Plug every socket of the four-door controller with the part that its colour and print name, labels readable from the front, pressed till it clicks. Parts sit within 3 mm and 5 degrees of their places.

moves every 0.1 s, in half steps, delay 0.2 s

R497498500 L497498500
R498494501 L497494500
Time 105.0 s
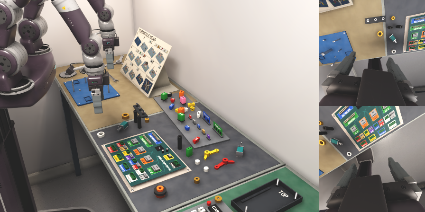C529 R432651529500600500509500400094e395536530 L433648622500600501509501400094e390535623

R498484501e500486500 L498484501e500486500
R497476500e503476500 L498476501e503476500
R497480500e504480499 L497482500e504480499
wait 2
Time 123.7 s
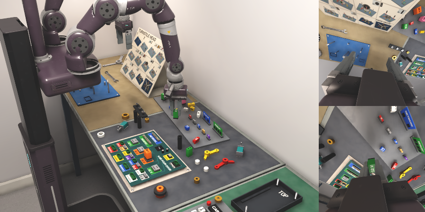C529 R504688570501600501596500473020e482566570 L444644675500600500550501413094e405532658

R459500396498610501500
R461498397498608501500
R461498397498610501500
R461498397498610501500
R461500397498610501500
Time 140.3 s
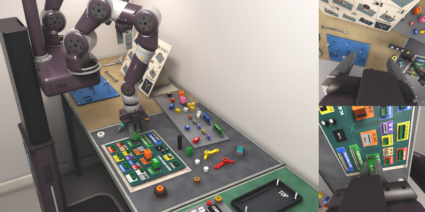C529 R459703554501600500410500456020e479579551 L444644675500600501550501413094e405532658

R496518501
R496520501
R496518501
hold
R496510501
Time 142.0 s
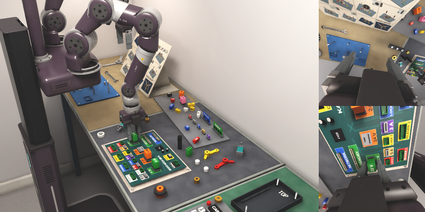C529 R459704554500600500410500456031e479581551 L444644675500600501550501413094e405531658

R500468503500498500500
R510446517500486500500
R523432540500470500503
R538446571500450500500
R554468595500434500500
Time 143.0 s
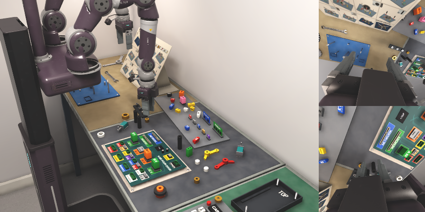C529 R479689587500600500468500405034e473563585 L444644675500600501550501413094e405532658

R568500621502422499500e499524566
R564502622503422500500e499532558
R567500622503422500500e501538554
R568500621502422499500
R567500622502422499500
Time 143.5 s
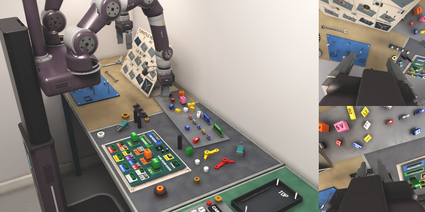C529 R495689615500600499532499405034e473567600 L444644675500600501550501413094e405532658

R563500618503422500500
R559502608504426499500
R546506585504438499500
R530512557503456498500
R517516530503474498500
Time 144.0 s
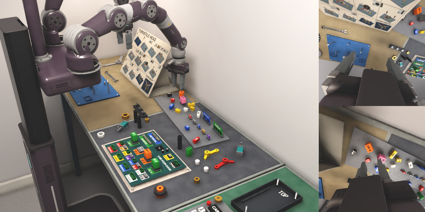C529 R514690648499600499588500452034e474588613 L444644675500600501550501413094e405531658

R506518511
R501512502502498499500
hold
R499498498
hold
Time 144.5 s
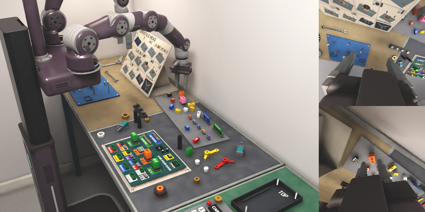C529 R517693652500600500593500462034e474596614 L444644675500600500550501413094e405531658

R497500500
R499514498
R499528498
R499538498
R498538497
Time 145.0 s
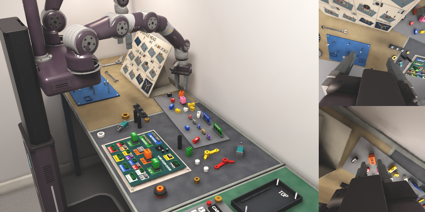C529 R517695652500600500593500462034e474597615 L444644675500600500550501413094e405531658

R498532497
R499522498
R498512497
hold
hold
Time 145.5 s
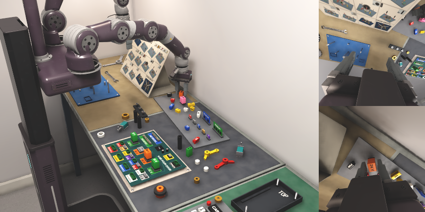C529 R517704652500600500593500462034e474607614 L444644675500600500550501413094e405531658

R497496500500500500466
hold
R499498498
hold
hold
hold
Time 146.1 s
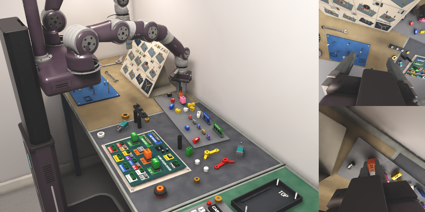C529 R517704652500600500593500462020e474607614 L444644675500600500550501413094e405531658

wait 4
R498482494500498500500
R495464486500496500500
R485442464500492500500
R473426438500486500500
R459434408498480501500
R449454386498476501500
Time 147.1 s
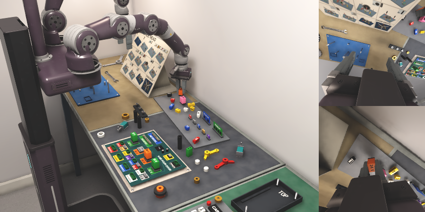C529 R516697648501600501594500465020e475596613 L444644675500600500550500413094e405531658

R445476374498476501500
R445490369496476501500
R445498369496474501500
R444498372498474501500
R444498372498474501500
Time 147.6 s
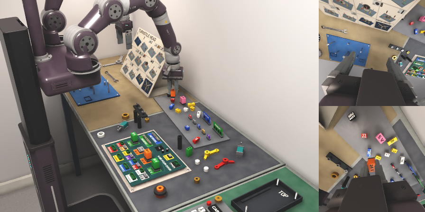C529 R503687619501600501599499486020e475570601 L444644675500600500550500413094e405532658

R444498372497474500500
R443500370497476500500e521484424 Le501502502
R443500373498476501500e529490416 Le501504502
R444498375498474501500e519496401
R447498372498474501500e506498388
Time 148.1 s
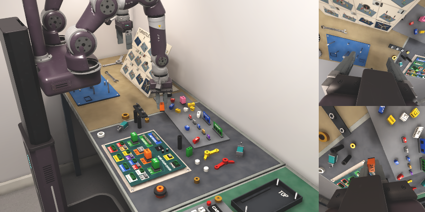C529 R488688585501600500600499510020e478562582 L444644675500600500550500413094e405532658

R443498373497474500500e499502376
R442500376497474500500e489506368
R449508391496476501500e483512380
R458518411496480501500e483524400
R471538442498486501500e498544427
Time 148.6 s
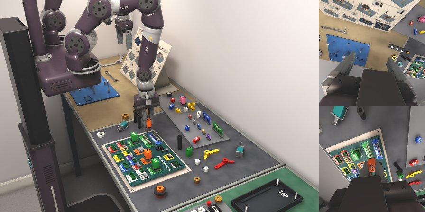C529 R473688551501600501594499534020e479562550 L444644675500600500550500413094e405532658

R484554469498494501500
R493550488
R496534498
R497516502
hold
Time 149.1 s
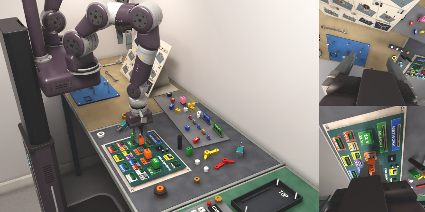C529 R467698537500600501590500543020e479573532 L444644675500600501550501413094e404532658

R497498500
hold
hold
hold
hold
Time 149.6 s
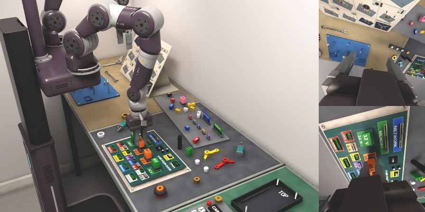C529 R467700537500600500590500543020e480575532 L444644675500600501550501413094e404532658

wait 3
R497498502
R497498502500498500500
hold
hold
R497502502
R496508505
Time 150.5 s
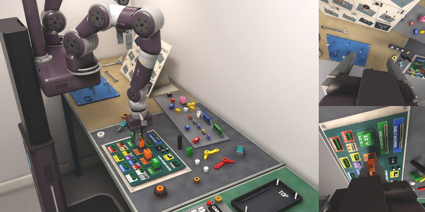C529 R467700537500600500590500544020e480575532 L444644675500600501550501413094e404532658

R497510502
R496510501
R497508502
R497504502500500500500
hold
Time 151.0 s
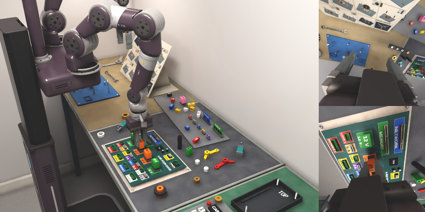C529 R467702538500600500590500544020e480578532 L444644675500600501550501413094e404532658

hold
R497510502
R496516501
R496520501
R497522502
R497522502
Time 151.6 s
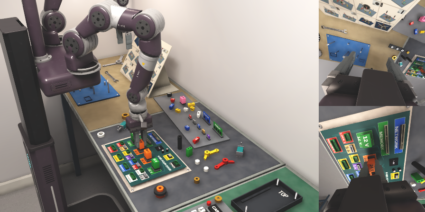C529 R467703538501600500590500544020e481578532 L444644675500600500550501413094e405532658

hold
R496510501
R496504501
R497500502
R497496502
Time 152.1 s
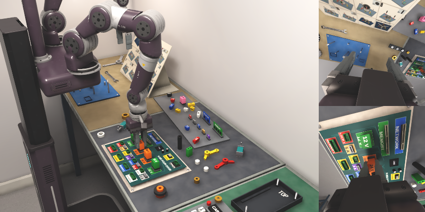C529 R467703538500600500590500544020e481579532 L444644675500600500550501413094e405532658

R497494502
hold
hold
R496496501500500500511
R496498501
R498500501
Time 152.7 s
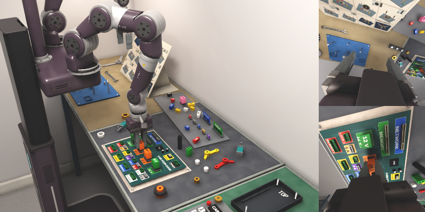C529 R467703538500600500590500544020e481579533 L444644675500600501550501413094e404532658

R500498500
R499486498
R498472501
R501458502500502500500
R511452504500508500496
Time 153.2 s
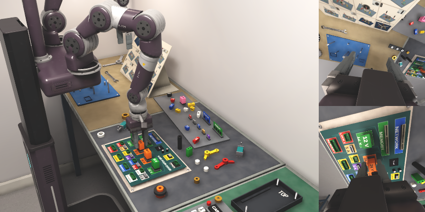C529 R467702538500600500590500544031e480576533 L444644675500600501550501413094e404532658

R534466509502526499500
R564484515502544499500
R596496521501558502500
R619500526501566502500
R630500527500572500500
